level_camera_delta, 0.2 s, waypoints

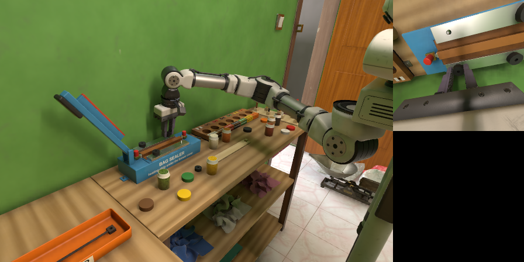R -98 409 857, -9 99 10, -67 2 -74, 25. Base. Camera 495, 2 42 91, 100 -4 0

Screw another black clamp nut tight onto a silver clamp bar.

R499502499496548505490 B500500500
